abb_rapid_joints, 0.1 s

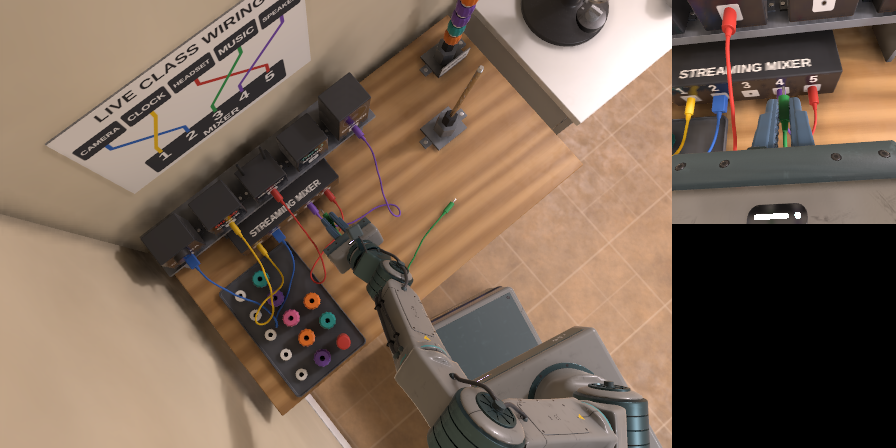R joints -61 47 -38 118 -1 -26 -145, 615 262 103, 78 17 -60, 21 -98 0, 10. Torso joints 485. Camera 456 333 1206, 13 -7 -99, -45 -89 0
MoveAbsJ [-60.9,46.7,-37.7,117.5,-1.4,-25.8,-145.5], vmax, fine, tool0;
g_MoveTo 10.5;
Set_torso [485.0];

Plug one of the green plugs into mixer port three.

MoveAbsJ [-60.9,54.0,-35.8,111.5,3.4,-25.8,-145.3], vmax, fine, tool0;
g_MoveTo 0.1;
